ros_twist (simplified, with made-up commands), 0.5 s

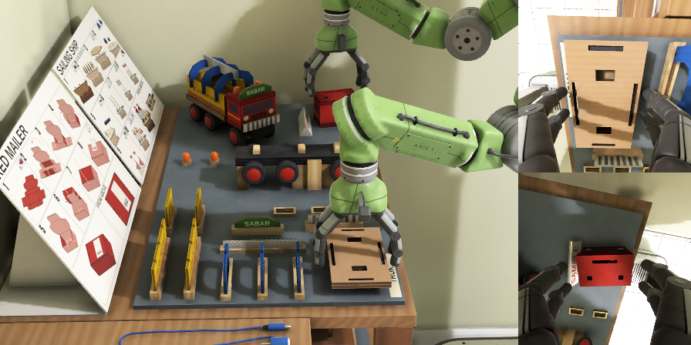R 432 -306 98, 0 0 -100, -98 -20 0, 106, tips 18 -61 146, 18 61 146, -18 61 146, -18 -60 146. L 442 315 39, 0 0 -100, 100 -1 0, 109, tips 18 63 147, 18 -62 147, -18 -63 147, -18 63 147. Base. Camera 577 1554 833, 2 -89 -46, -100 -1 -3

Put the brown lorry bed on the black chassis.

right_twist: {linear: {x: 0.000, y: 0.000, z: 0.000}, angular: {x: 0.00, y: 0.00, z: 0.00}}
right_gripper: {position: 0.106}
right_thumb: {thumb_x: 0.000, thumb_y: 0.000, thumb_z: 0.000}
right_index: {index_x: 0.000, index_y: 0.000, index_z: 0.000}
right_middle: {middle_x: 0.000, middle_y: 0.000, middle_z: 0.000}
right_ring: {ring_x: 0.000, ring_y: 0.000, ring_z: 0.000}
left_twist: {linear: {x: 0.000, y: 0.000, z: -0.003}, angular: {x: 0.00, y: 0.00, z: 0.00}}
left_gripper: {position: 0.092}
left_thumb: {thumb_x: 0.000, thumb_y: -0.021, thumb_z: 0.000}
left_index: {index_x: 0.000, index_y: 0.019, index_z: 0.000}
left_middle: {middle_x: 0.000, middle_y: 0.019, middle_z: 0.000}
left_ring: {ring_x: 0.000, ring_y: -0.017, ring_z: 0.000}
cmd_vel: {linear: {x: 0.000, y: 0.000}, angular: {z: 0.000}}
